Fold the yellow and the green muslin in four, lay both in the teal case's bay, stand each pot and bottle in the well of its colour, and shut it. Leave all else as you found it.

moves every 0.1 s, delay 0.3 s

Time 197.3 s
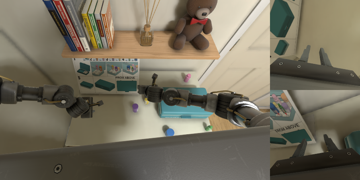C560 R524678358476574563597523510059e608618297 L443686321500593537505537407032e387586293 E494560

R551496514501502508500e536482487
R549497514501502508500e532482488
R550498514501502507500
R551499514500502503500
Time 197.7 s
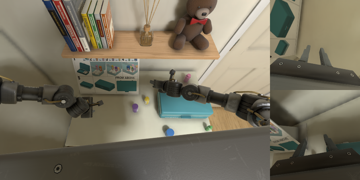C560 R545677366469570565593535507059e624611293 L443686321499593537505537407032e386586293 E494560

R552501512499502498500
R553503512497501492500
R553505511496501487500e512481505
R552505510496501484500e509482508
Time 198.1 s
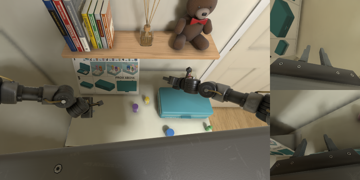C560 R564677371466568565591540505059e633605289 L443686321499593537505537407032e387586293 E494560

R552507509495501482500
R550507508495500483500
R545505507495500485500
R535504506496500488500
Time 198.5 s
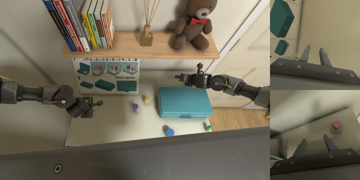C560 R586679376481576562597523502059e639598290 L443686321499593537505537407032e387586293 E494560

R523503504497501491500
R511501502
R503500500500500498500
hold
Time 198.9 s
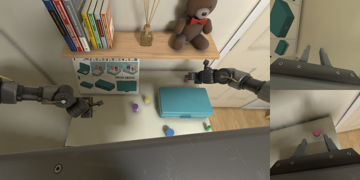C560 R603681379497582558600503502059e639594293 L443685321499593537504537407032e386586293 E494560

R500500499
R500501501500500500497
R497506503
R494511506
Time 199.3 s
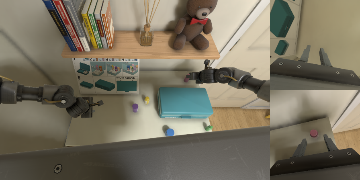C560 R605681379499582557600500502059e639594293 L443686321499593537505537407032e387586293 E494560

R496515508
R498517511
R500518512
R500517512e484507511
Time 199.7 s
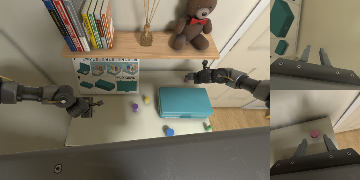C560 R603685382499582557600500502056e636597295 L443686321499593537505537407032e387586293 E494560

R500515510
R500511509
hold
R500502501
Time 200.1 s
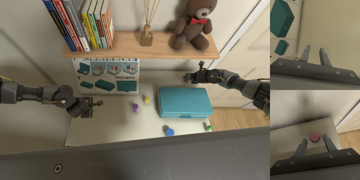C560 R603692386499582557600500502056e630600298 L443686321499593537505537407032e387586293 E494560

hold
hold
R500499500500500500474
hold
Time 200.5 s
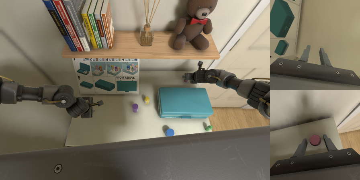C560 R603694388499582557600500502056e627601300 L443686321499593537505537407032e387586293 E494560

hold
hold
hold
hold
R500500500
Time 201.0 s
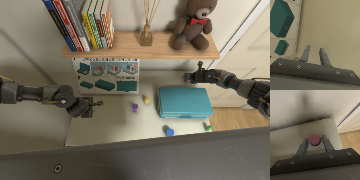C560 R603694388499582557600500502040e627601300 L443686321499593537505537407032e387586293 E494560

R500500500500500500493
R500500500500500500504
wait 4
R500488496
R500474492
R499460488
R495453483499498500500
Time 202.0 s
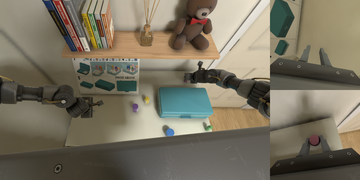C560 R603694388499582557600500502034e628601300 L443686321499593537505537407032e387586293 E494560

R486453478498495500500
R476459474498491500500e519476494
R466470471497488499500
R460480466496485499500
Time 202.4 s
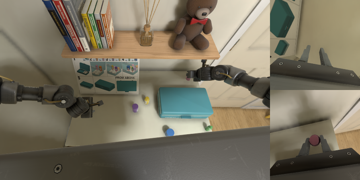C560 R602679383499582557600500502034e637594296 L443686321499593537505537407032e386586293 E494560

R457490464497484499500
R456496462497483500500
R456500461497483500500
R456500461498483500500
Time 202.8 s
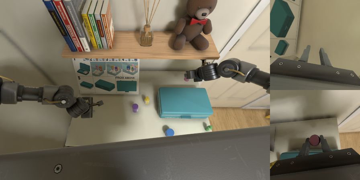C560 R590666370491584553598499518034e643587294 L443686321499593537505537407032e387586293 E494560

R455501461498483501500e494507503
R456500462499484501500e493508504
R456500462500484501500e491510504
R456500461500483501500
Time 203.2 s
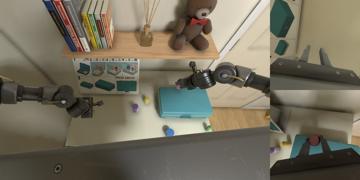C560 R572665354480586547591499542034e642589294 L443686321499593537505537407032e387586293 E494560

R457500461500483502500
R457501462501483502500
R457506462502484502500
R460513465502485502500
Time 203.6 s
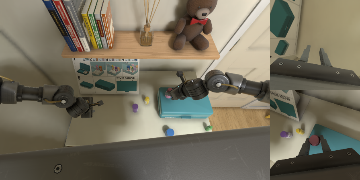C560 R554665337468586540579500562034e639593295 L443686321499593537505537407032e387586293 E494560

R466526469502487502500
R472538475502490502500e486531480
R479543480502492502500
R484542485501494502500
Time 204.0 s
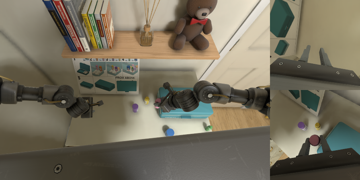C560 R537668321457584533562501579034e632602294 L443686321499593537505537407032e387586293 E494560

R488535489501496501500
R492524492501497501500
R496512496
hold
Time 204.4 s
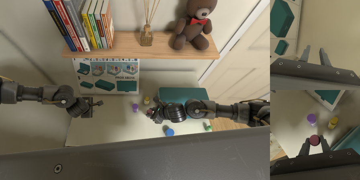C560 R527685312451583529551501586034e626614286 L443686321499593537505537407032e387586293 E494560

hold
hold
hold
hold
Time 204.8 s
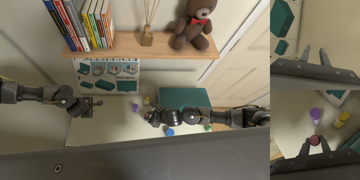C560 R525691310450582528549500587034e623618283 L443686321499593537505537407032e387586293 E494560

R500502500
R500504500
R500506500
R500506500
R500506500
R500505500
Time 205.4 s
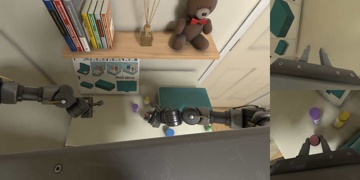C560 R525692310450582528549500587034e623618283 L443686321499593537505537407032e387586293 E494560

R500500500
hold
hold
hold
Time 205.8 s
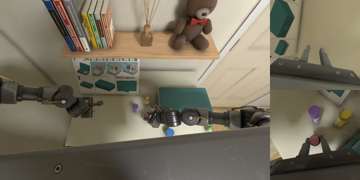C560 R525694310450582528549500587034e623619283 L443686321499593537505537407032e387586293 E494560

hold
hold
R500500499500500500522
hold
hold
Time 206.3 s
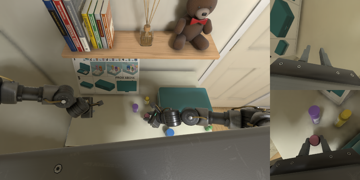C560 R525694310450582528549500587034e623619282 L443686321499593537505537407032e387586293 E494560

hold
hold
hold
R506490497
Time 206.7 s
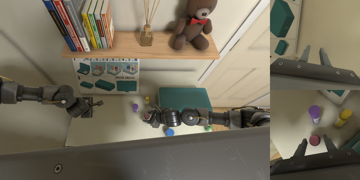C560 R525694310450582528549500587056e623619282 L443686321499593537505537407032e387586293 E494560

R513479493
R520468491500502499500
R523463490501505499500
R526462492502510499500
R528467494502514498500
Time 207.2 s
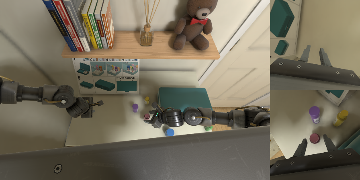C560 R527690309450582528549500587056e626617282 L443686321500593537505537407032e387586293 E494560

R528478496503517499500
R528489496504518499500
R530496496505518500500
R531499496506518500500e501513448
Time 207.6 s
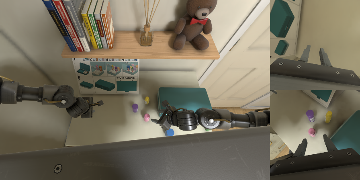C560 R538675306456582536560497580056e637610277 L443686321499593537505537407032e387586293 E494560

R532501496506518500500e496514448
R532501496506518501500e493513451
R532500496507518502500e494510455
R531500496508518502500e494506461
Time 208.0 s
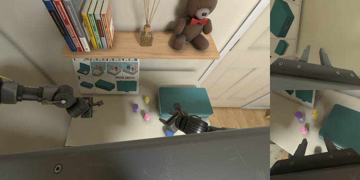C560 R550672304466579551578493562056e641612259 L443686321500593537505537407032e387586293 E494560

R532500495509517502500e495502467
R532500495509517503500
R531502495510516504500
R530507495510515504500
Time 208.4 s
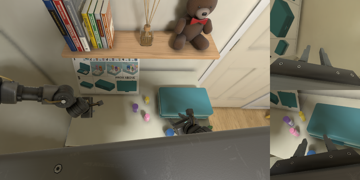C560 R564671302480573566592492537056e640615238 L443686321499593537505537407032e387586293 E494560

R527521495509514504500
R524535496508512505500
R519541497507509504500
R514541497505506503500
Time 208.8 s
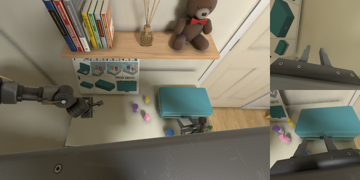C560 R577673301492562578599494515056e640614230 L443686321499593537505537407032e387586293 E494560

R509533498503504502500
R506523499502503501500
R503511499
hold
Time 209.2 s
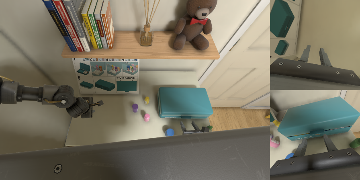C560 R584690299498554584600499503056e634619227 L443686321499593537505537407032e387586293 E494560

hold
hold
R500501509500500500464e501502509
R500501518
R500495519
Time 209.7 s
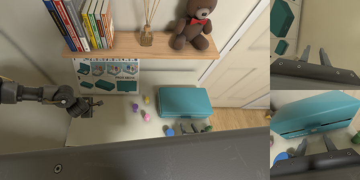C560 R586694299499553585600500501056e633620227 L443686321499593537505537407032e387586293 E494560

R500487513
R500480507
R500474505501500500500
R500468507
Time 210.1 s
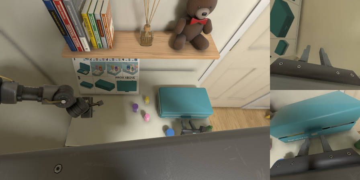C560 R585693305499553585600500501023e634620231 L443686321499593537504537407032e387586293 E494560

R500463512
R500459519502500500500
R500456524e511490515
R500456530502500500500e510492520
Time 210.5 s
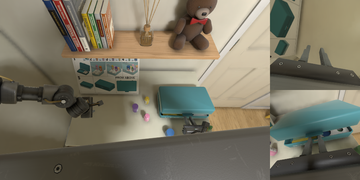C560 R585681308499553585600500501020e638616232 L443686321499593537505537407032e387586293 E494560

R500459535
R500464539502500500500
R500467543
R501473546502500500500
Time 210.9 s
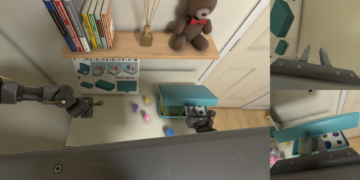C560 R585664319499551586600500501020e642613240 L443686321499593537505537407032e387586293 E494560

R501478549
R501484550501500500500
R500489550501499500500
R501495544501499500500e503488533
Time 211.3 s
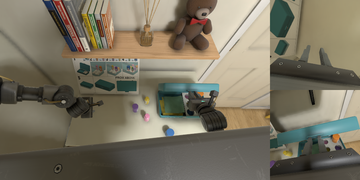C560 R585652335499550587600500501020e643612249 L443686321499593537505537407032e387586293 E494560

R501499536501500500500e501491526
R500502529
R500503523
R500503519
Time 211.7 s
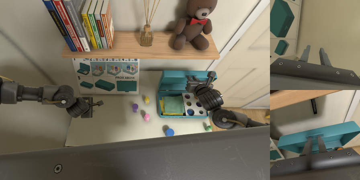C560 R585647357499548588600500501020e644607266 L443686321499593537504537407032e387586293 E494560

R500502516
R500502509501500500500
R500501503
hold
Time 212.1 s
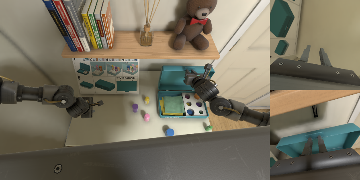C560 R585648366500548588600500501020e643607271 L443686321499593537505537407032e387586293 E494560

hold
hold
R499500487
R497501475498500500500
